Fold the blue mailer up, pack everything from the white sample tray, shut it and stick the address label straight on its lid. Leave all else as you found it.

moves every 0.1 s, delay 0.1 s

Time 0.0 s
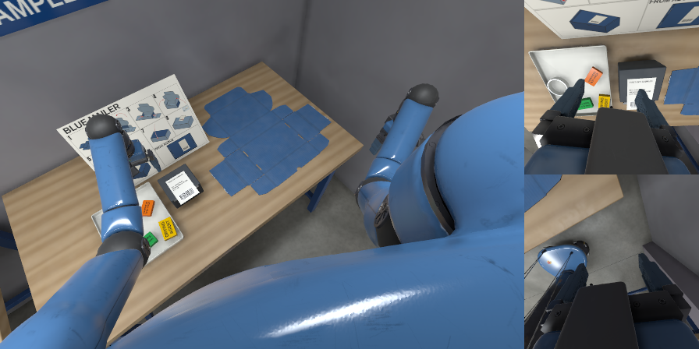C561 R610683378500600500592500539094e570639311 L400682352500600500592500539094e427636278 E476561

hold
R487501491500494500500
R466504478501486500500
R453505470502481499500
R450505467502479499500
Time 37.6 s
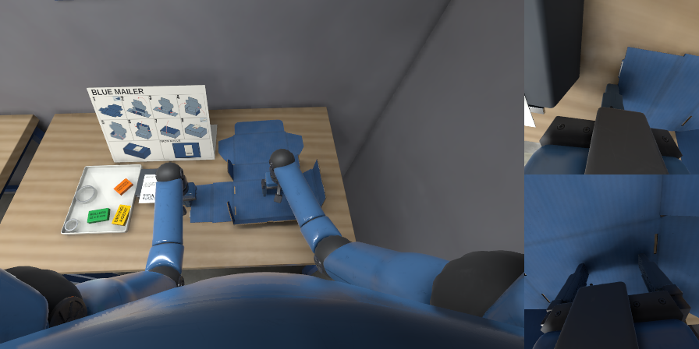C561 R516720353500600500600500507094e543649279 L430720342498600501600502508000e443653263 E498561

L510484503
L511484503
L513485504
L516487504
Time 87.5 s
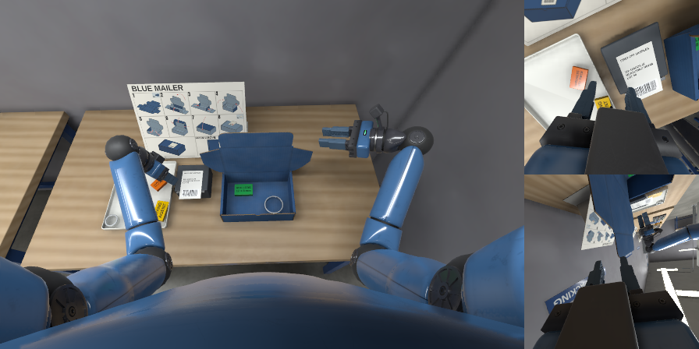C561 R543645361412534533465500406032e564650273 L412696356518597514582493443054e433648275 E498561

L455526519503506507500
L473517512
L491505504
hold
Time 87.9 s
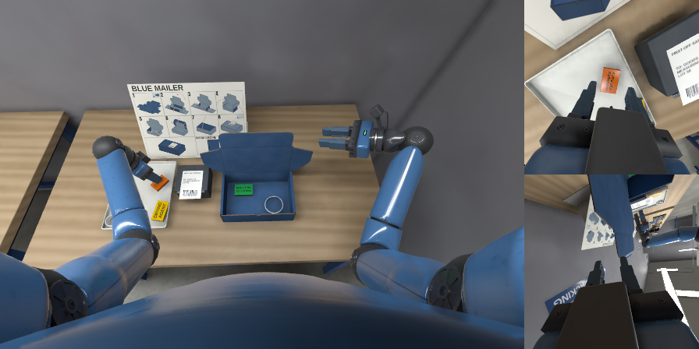C561 R543645361412534533465500406032e564650273 L399703362514598516579499438054e428645281 E498561

hold
hold
hold
L500500501
L500500501
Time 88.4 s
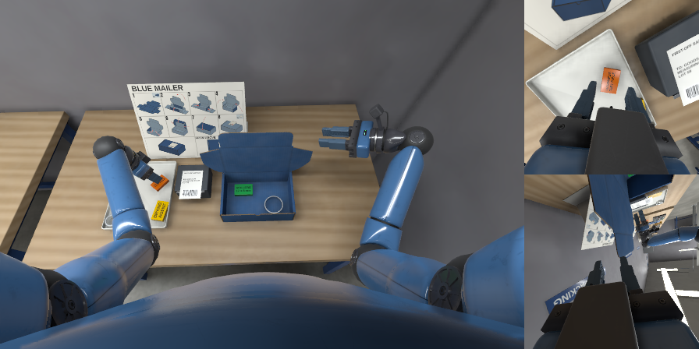C561 R543645361412534533465500406032e563650273 L399703362513598516579500438054e427645281 E498561

hold
hold
L501519501
L501537501
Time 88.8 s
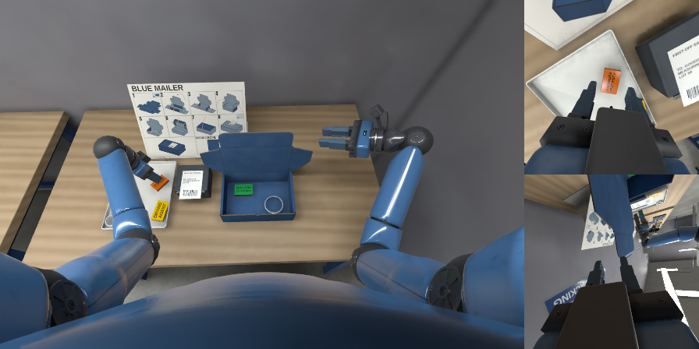C561 R543645361412534533465500406032e564650273 L399704362513598516579500438054e427645282 E498561

L500536500
L500527500
L500515500
hold
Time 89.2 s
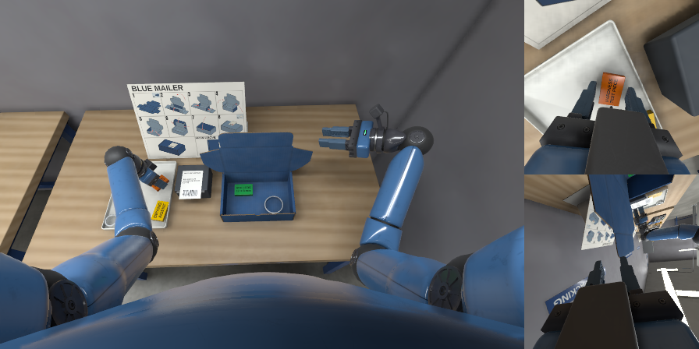C561 R543645361412534533465500406032e564650273 L399718362513598516579499438054e427644283 E498561

hold
L500499499500500501474
hold
hold
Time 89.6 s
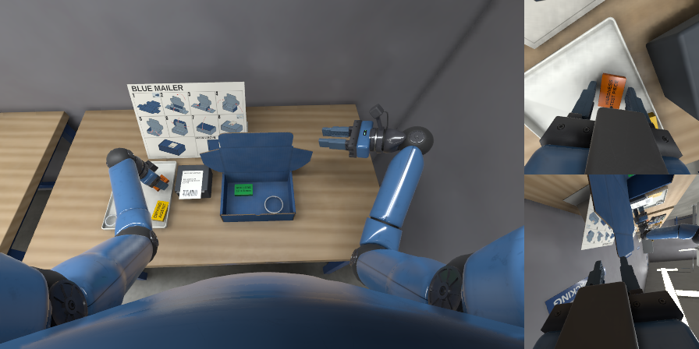C561 R543645361412534533465500406032e563650273 L399718362512598516579500438054e427644283 E498561

hold
L500500500
hold
hold
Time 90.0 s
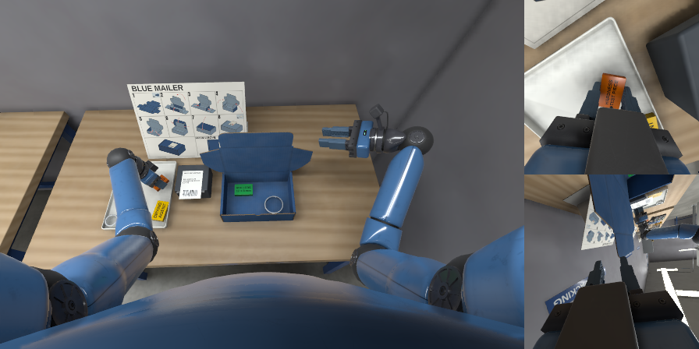C561 R543645361412534533465500406032e564650273 L399719362512598516579500438039e427644283 E498561

hold
L503476499
L508454496500498500500
L523457487500493499500
L538471478500488499500
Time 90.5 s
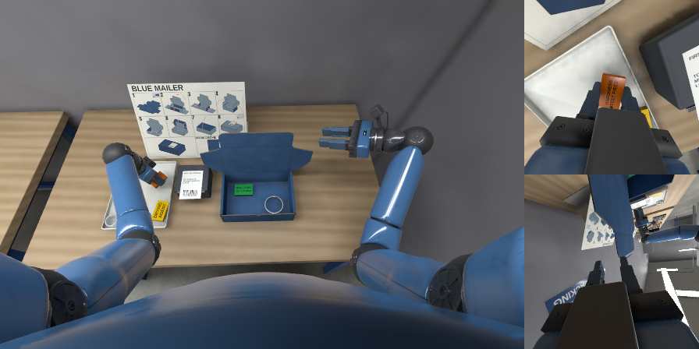C561 R543645361412534533465500406032e564650273 L402706361512598517580501441039e431647277 E498561

L546479474500486500500
L549482474500486500500
L549484474500486499500
L548485474500485499500
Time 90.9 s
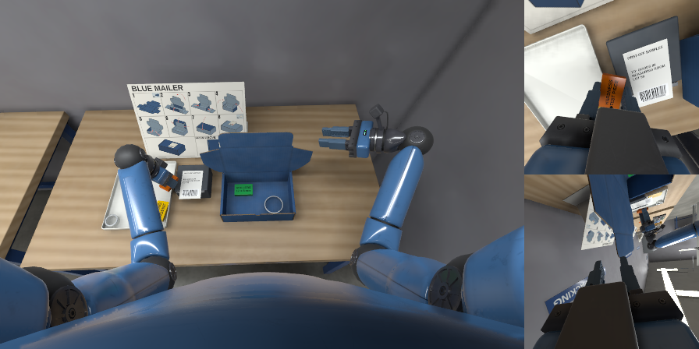C561 R543645361412534533465500406032e563650273 L422697350508598519591501459039e441653261 E498561

L550487476500485499500
L552489479499485499500
L554492483499486499500
L555495487500486499500
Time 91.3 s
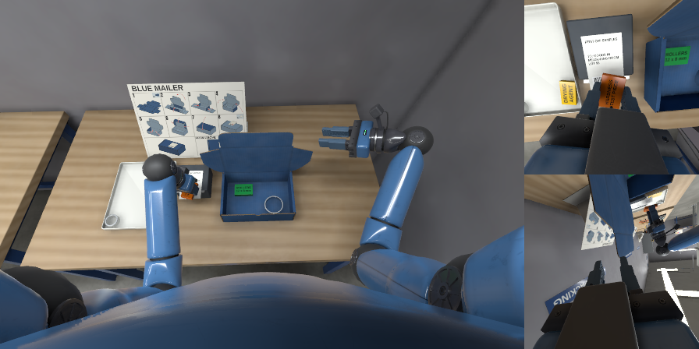C561 R543645361412534533465500406032e564650273 L444692340504598520598501480039e445654250 E498561

L556497489500486499500
L556500491500488499500
L555509494500492499500
L550520498500495499500
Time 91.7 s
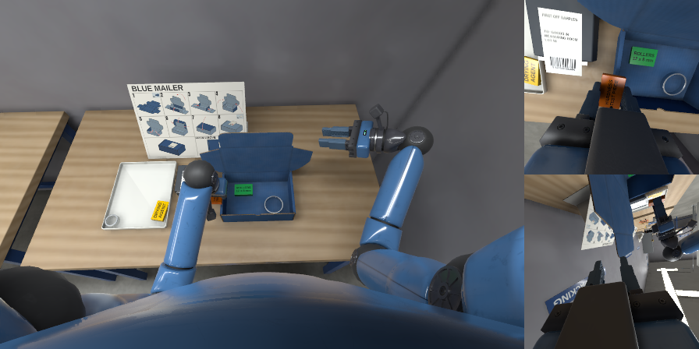C561 R543645361412534533465500406032e563650273 L468692335500598521600501499039e446654250 E498561

L530532501
L510541501
L501540500
L500535500
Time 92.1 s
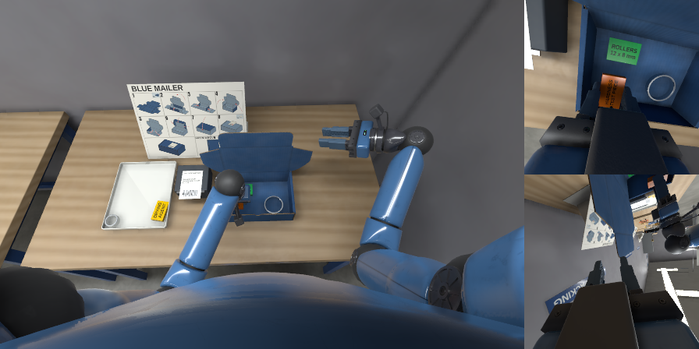C561 R543645361412534533465500406032e563650273 L479707335499598520600500502039e446654250 E498561

L500530500
L500524500500500500510
L500513500500500500509
hold
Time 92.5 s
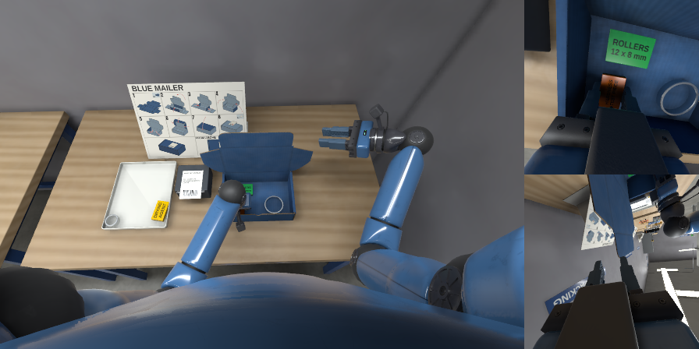C561 R543645361412534533465500406032e564650273 L479719336500598520600500502039e447654251 E498561

hold
L500500500
hold
hold
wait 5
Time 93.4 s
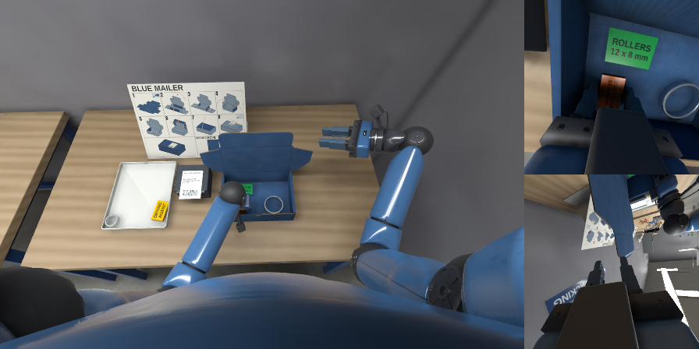C561 R543645361412534533465500406032e564650273 L479719336500598520600500502048e447654251 E498561

hold
L500477498
L500455497
L500448497
L496451497500502501540
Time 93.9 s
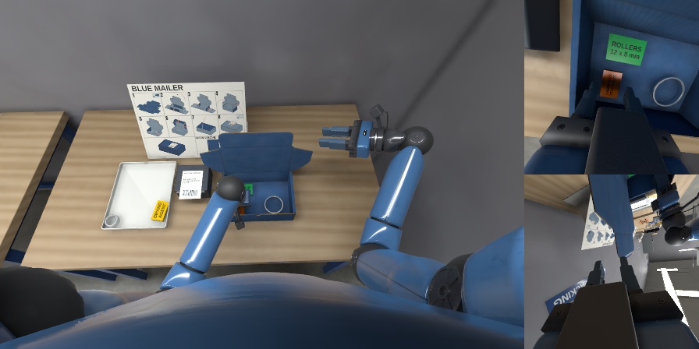C561 R543645361412534533465500406032e564650273 L479703335500598521600500502048e446654250 E498561

L478462499500509501500
L458475500500517500500
L449487499499525500500
L448496498499531500500
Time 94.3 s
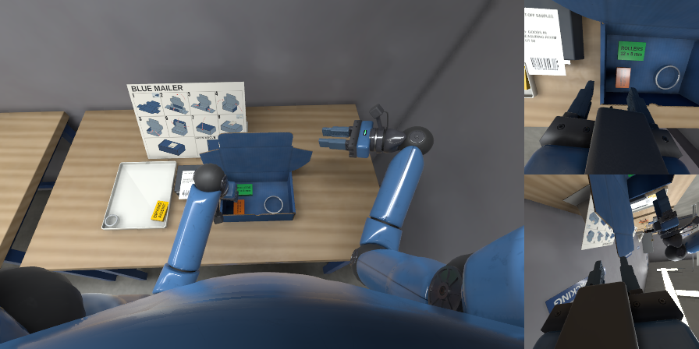C561 R543645361412534533465500406032e563650273 L464691335505598520597500478077e445654247 E498561

L449501497500533500500
L450503497501534501500
L451505497500534501500
L452507498500534501500
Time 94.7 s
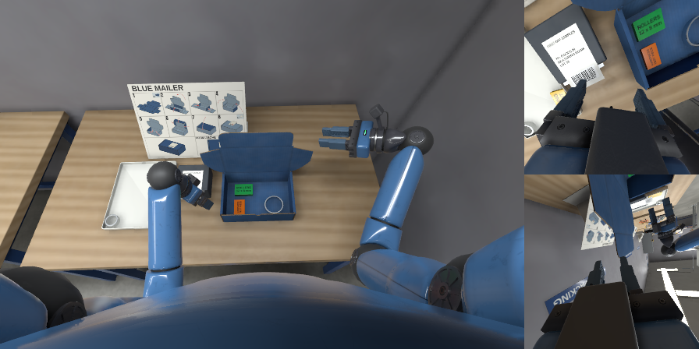C561 R543645361412534533465500406032e564650273 L442692334515598515574499432088e445654248 E498561

L452510498500534501500
L453513498500534501500
L453514499500535501500
L453514499500535501500
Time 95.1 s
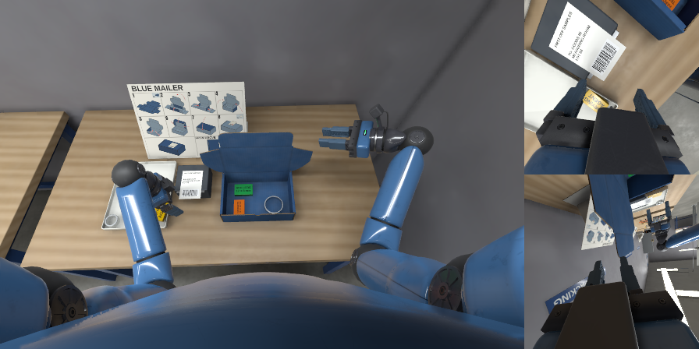C561 R543645361412534533465500406032e564650273 L421698333520598506530500404088e441653257 E498561

L453514498500534501500
L456513498500531501500
L472508499500520501500
hold
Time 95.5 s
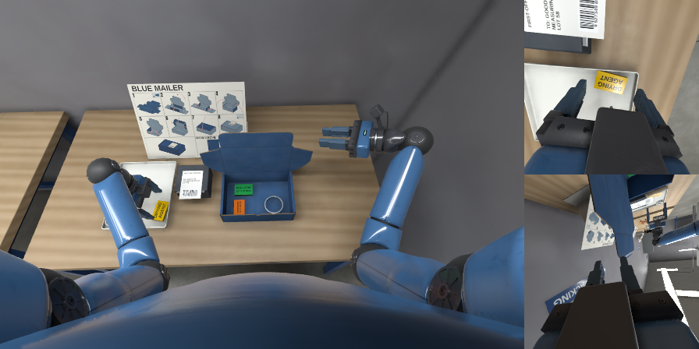C561 R543645361412534533465500406032e564650273 L404703333521598498487500401088e433651266 E498561

hold
hold
hold
L500519500500501500495
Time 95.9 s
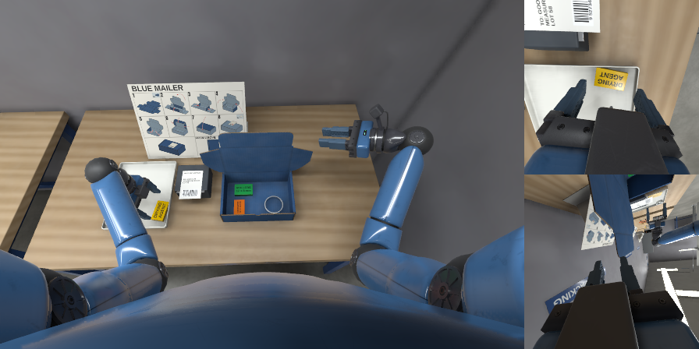C561 R543645361412534533465500406032e563650273 L404703333520598497486500401088e433651266 E498561

L499537500
L499538499500501500500
L500528500
L501514500500500500500
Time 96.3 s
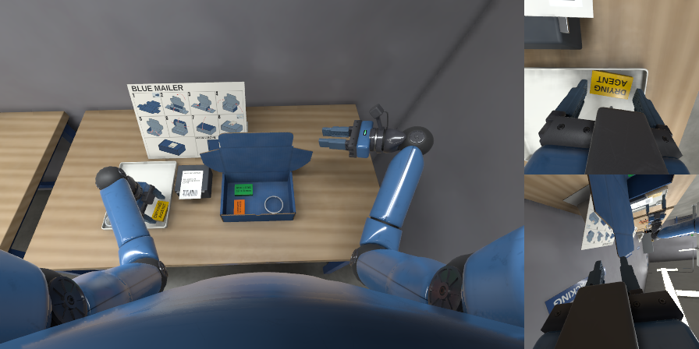C561 R543645361412534533465500406032e564650273 L404718333521598497485500401083e433651266 E498561

L501503499
L500500499
L500500500500500500479
hold
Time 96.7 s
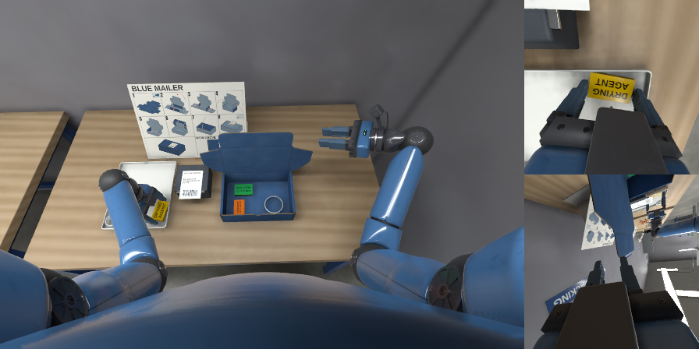C561 R543645361412534533465500406032e563650273 L404719333521598497485500401075e433651267 E498561

hold
hold
hold
hold
L504474500500497500500
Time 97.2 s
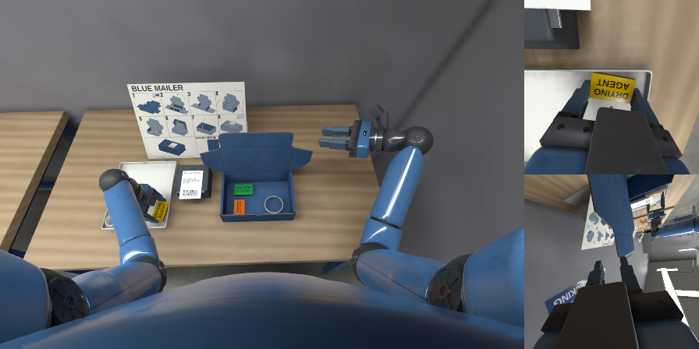C561 R543645361412534533465500406032e564650273 L404719333521598497485500401073e433651267 E498561

L510451500500491500500
L524456500500479500500
L537471500500468500500
L543480500500464499500
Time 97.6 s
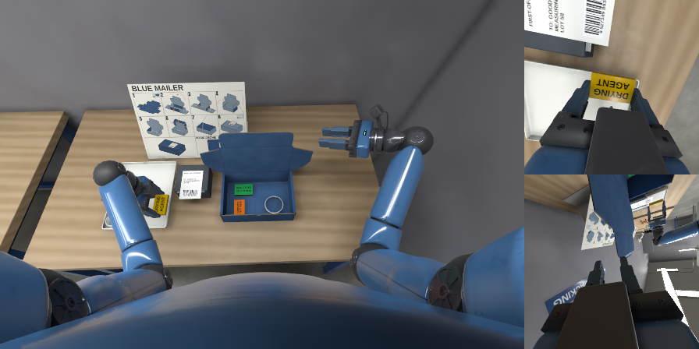C561 R543645361412534533465500406032e564650273 L414701333520598503515500401073e438653260 E498561

L543483501500463499500
L542484502500462499500
L543484502500463499500
L549487505500466499500
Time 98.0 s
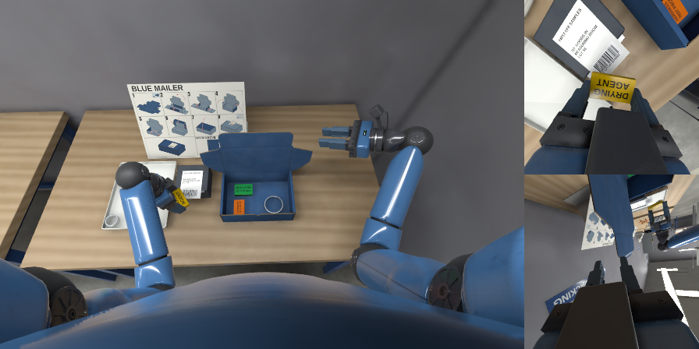C561 R543645361412534533465500406032e564650273 L432694333515598514566501425073e444654250 E498561

L556491508500470499500
L559494511500476499500
L560497512500480499500
L560498513500481499500
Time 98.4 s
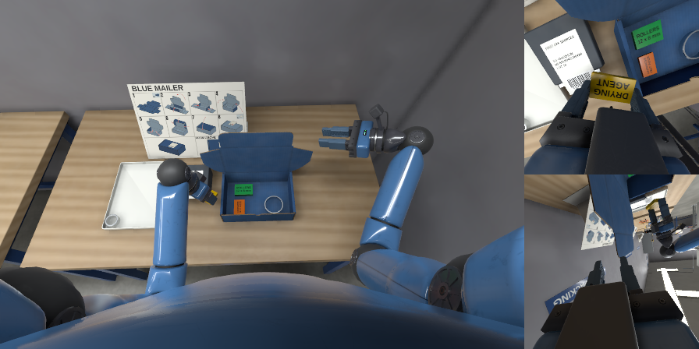C561 R543645361412534533465500406032e563650273 L458692338508598518590501456073e445654250 E498561

L560498513500481499500
L560497513501481499500
L560497513501482499500
L560499514500482499500
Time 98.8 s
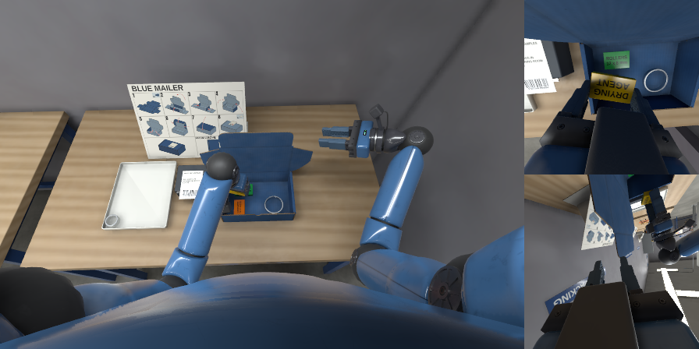C561 R543645361412534533465500406032e564650273 L484691343503598521599500484073e451653260 E498561

L559502515500483499500
L556510520500489500500
L549520523500495500500
L529532515
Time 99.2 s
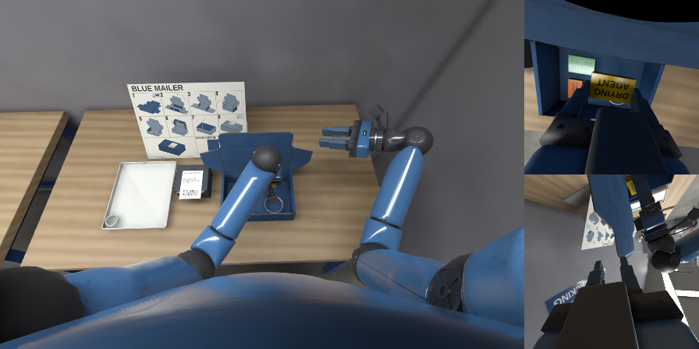C561 R543645361412534533465500406032e563650273 L508696351499598520600501502073e464648274 E498561

L510540505
L500540501
L498535500
L499529500
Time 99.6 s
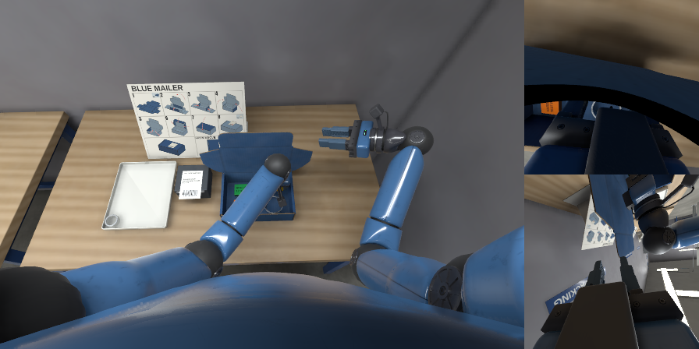C561 R543645361412534533465500406032e564650273 L511713353499598521600500502073e465647275 E498561

L500523501500500499510
L501513501500500500509
hold
hold
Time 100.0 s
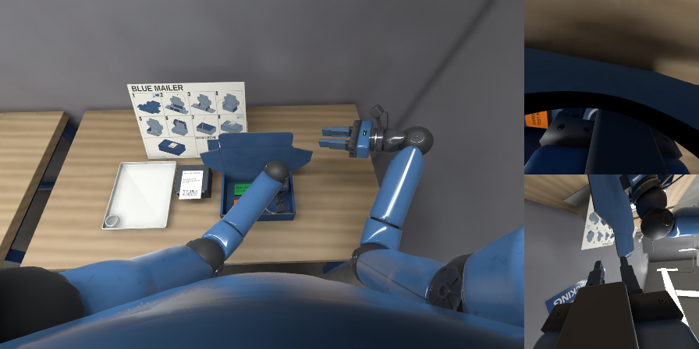C561 R543645361412534533465500406032e563650273 L511719353499598521600500502073e466646276 E498561

hold
L499500500
hold
L500500500
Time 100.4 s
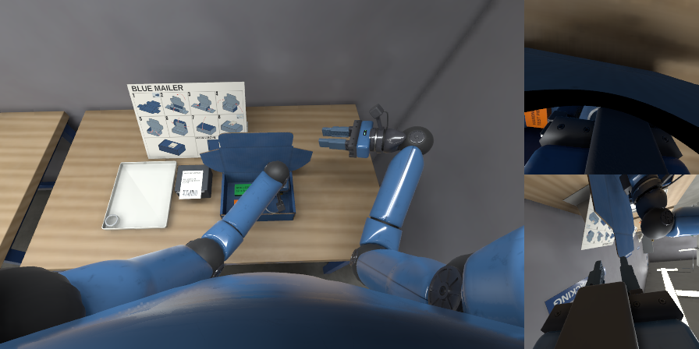C561 R543645361412534533465500406032e564650273 L511719353499598521600500502082e466646276 E498561

hold
hold
L500477499
L500455498
L500447497
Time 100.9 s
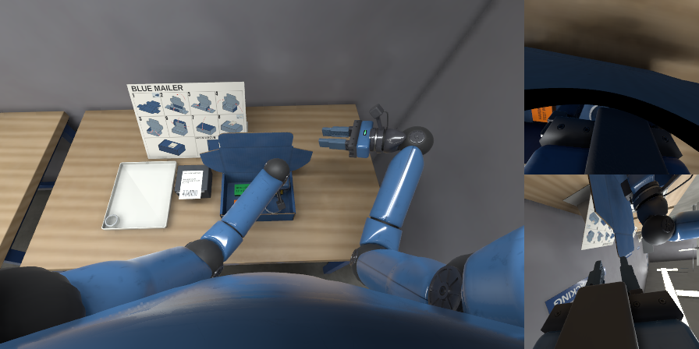C561 R543645361412534533465500406032e563650273 L511709352500598521600500502082e465647275 E498561

L496450495500500500460
L478461488500500500460
L457475481500500500460
L445487478
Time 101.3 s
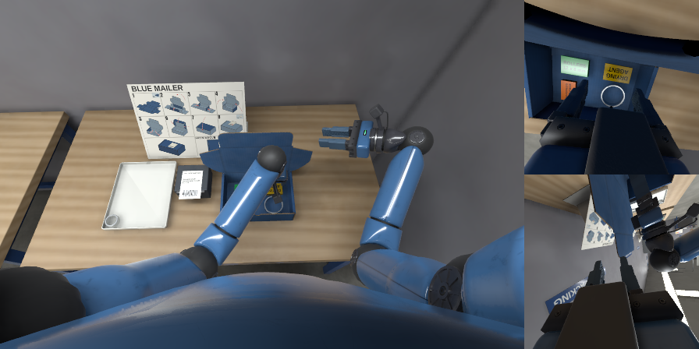C561 R543645361412534533465500406032e563650273 L501692347500598521600499501068e458650268 E498561

L441495479499500500460
L441500480499500501470
L441502481
L442502481
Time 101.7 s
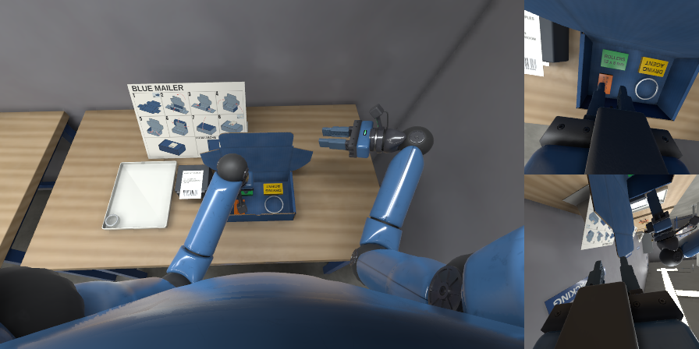C561 R543645361412534533465500406032e564650273 L476691339500598521600499501024e448654255 E498561

L442502481
L441502481
L440502481
L440503483
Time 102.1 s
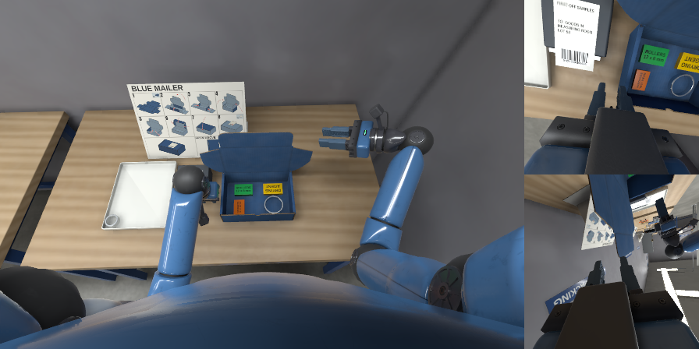C561 R543645361412534533465500406032e563650273 L450692331501598521600499501024e445654242 E498561

L440504485
L440506490
L439508493
L439509495
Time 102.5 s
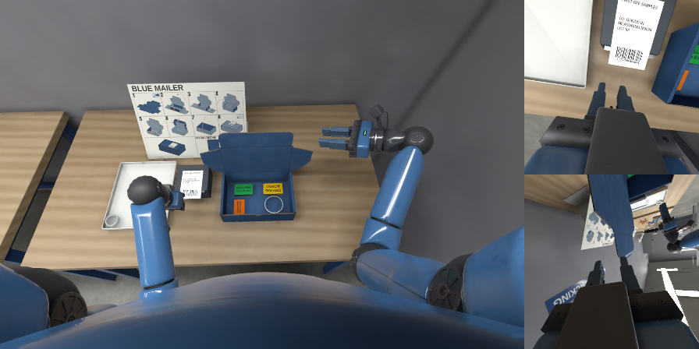C561 R543645361412534533465500406032e563650273 L423695327501598521600499501024e447654240 E498561

L439509496
L438508496
L438508496
L438509496
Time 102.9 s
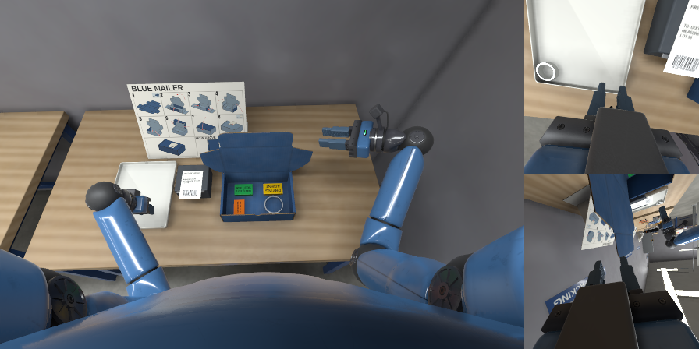C561 R543645361412534533465500406032e564650273 L396699325501598521600499501024e443654249 E498561

L438509496
L439509496
L443508496
L464504497
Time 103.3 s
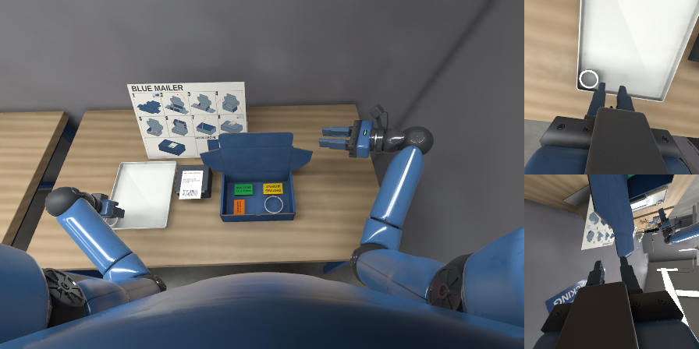C561 R543645361412534533465500406032e564650273 L370703324500598521600499501024e430652259 E498561

hold
L499499499
hold
hold
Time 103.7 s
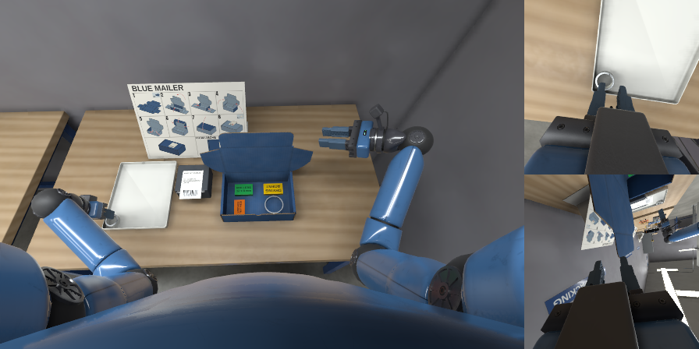C561 R543645361412534533465500406032e563650273 L367703323500598521600500501024e429651260 E498561

hold
L500520500
L500537500
L501536499
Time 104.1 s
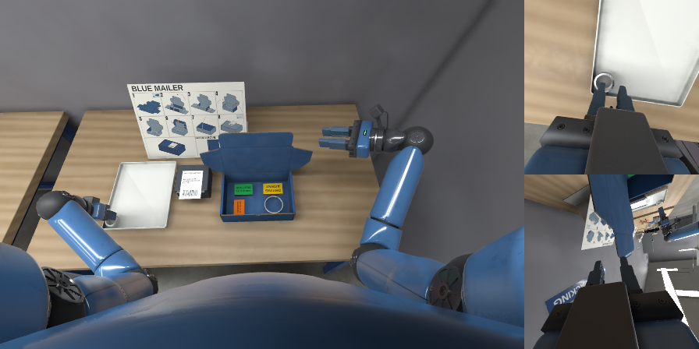C561 R543645361412534533465500406032e564650273 L368711323500598520600500501024e429651260 E498561

L501527499
L501515499
L500504500
hold
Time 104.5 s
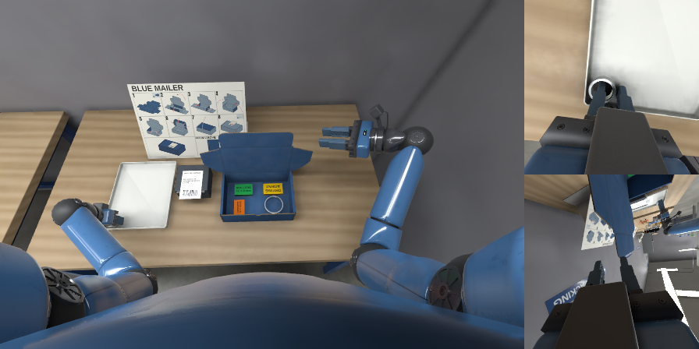C561 R543645361412534533465500406032e563650273 L368719323500598521600500501024e429651260 E498561

L500499500500500500476
hold
hold
hold
hold
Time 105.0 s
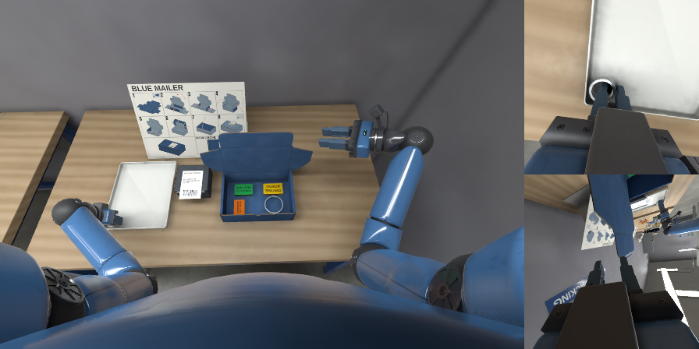C561 R543645361412534533465500406032e564650273 L368719323500598520600500501013e429651260 E498561

hold
hold
hold
L503476500
L510454501
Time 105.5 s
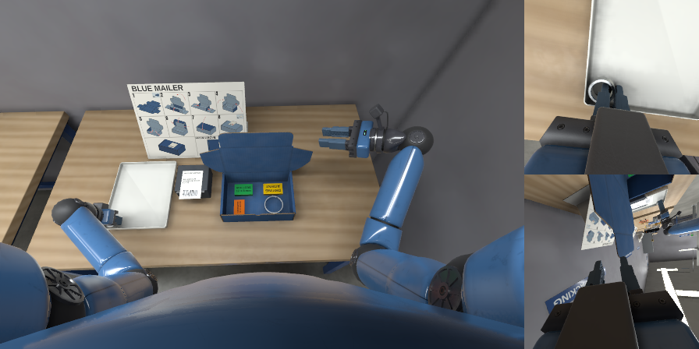C561 R543645361412534533465500406032e564650273 L368715323500598521600500502012e430652260 E498561

L528459502
L547475503
L556485503
L558488504
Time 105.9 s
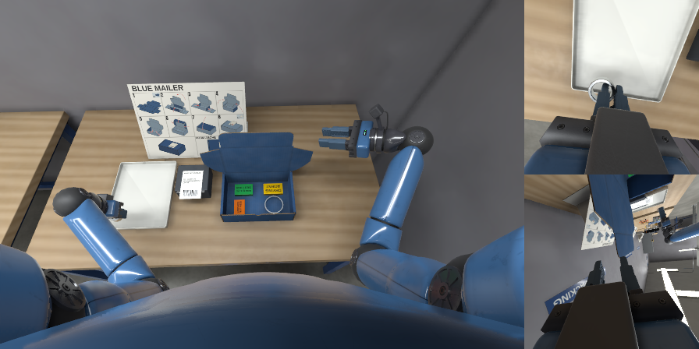C561 R543645361412534533465500406032e564650273 L386702324499598520600501502012e439654253 E498561

L558489504
L557489504
L557489504
L558489504
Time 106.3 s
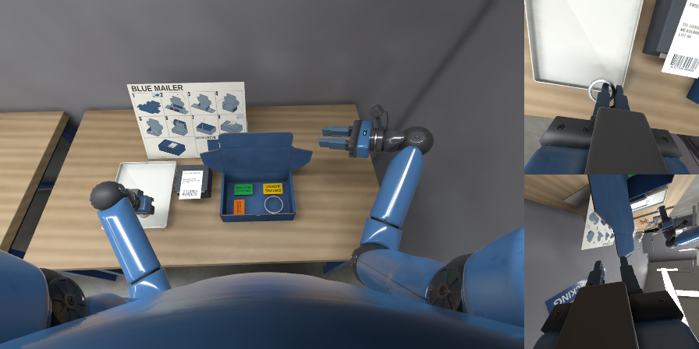C561 R543645361412534533465500406032e564650273 L411697326499598520600501502012e447654244 E498561

L558489503
L558490504
L558491505
L559493506
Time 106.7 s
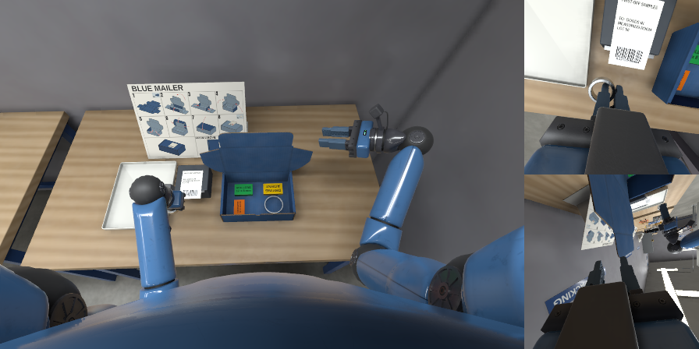C561 R543645361412534533465500406032e563650273 L437693328499598520600501502012e446654238 E498561

L558495507
L558497507
L559497507
L559497508
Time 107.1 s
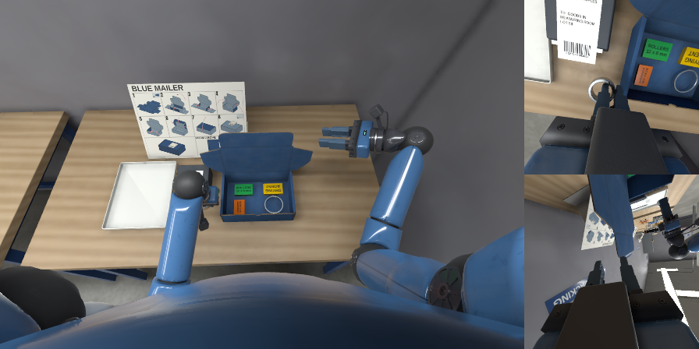C561 R543645361412534533465500406032e564650273 L462691330499598521600501502012e444654243 E498561

L559498508
L558501507
L557510506
L551520505
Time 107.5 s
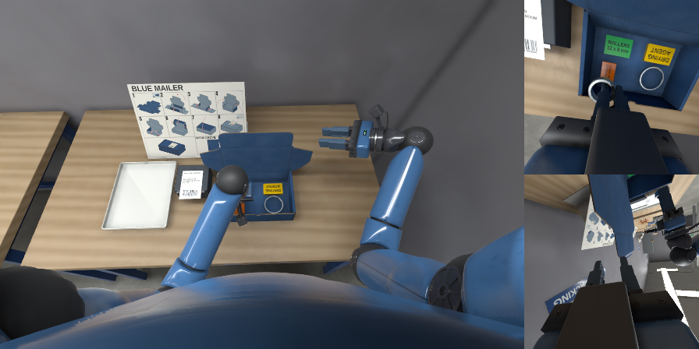C561 R543645361412534533465500406032e563650273 L488693333499598520600501502012e449654254 E498561

L530532503
L510540501
L501540501
L500535501
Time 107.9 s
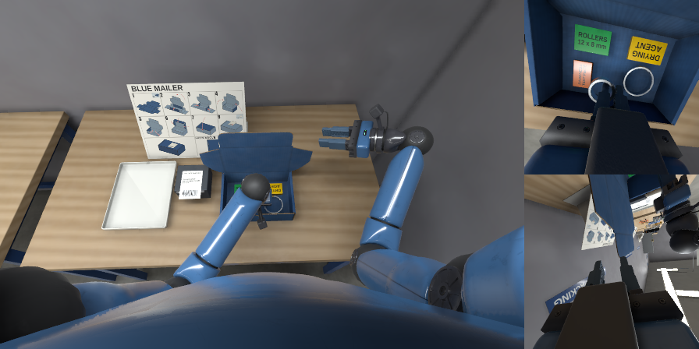C561 R543645361412534533465500406032e563650273 L495709334499598520600500502012e451653256 E498561

L500529500
L500523500501500500510
L500513500501500500508
L501504500
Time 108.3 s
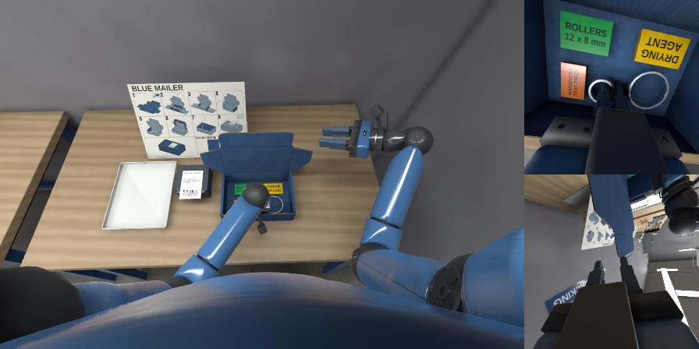C561 R543645361412534533465500406032e563650273 L495719334499598521600500502017e451653256 E498561

L500501500
hold
hold
hold
hold
